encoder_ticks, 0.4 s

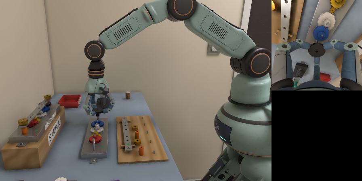R joints -2 44 72 0 57 6, 603 22 917, 1 0 -100, 100 -6 1, 38, tips 0 -27 132, 23 13 132, -24 14 132. Torso joints 277. Base. Camera 507 792 1236, -7 -96 -28, -100 7 1
2025,2545,2862,2048,2692,2111,38,0,-27,132,23,13,132,-24,14,132,277,0,0,2048

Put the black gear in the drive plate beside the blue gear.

2025,2555,2865,2048,2679,2111,23,0,-22,130,16,9,128,-17,10,128,277,0,0,2048
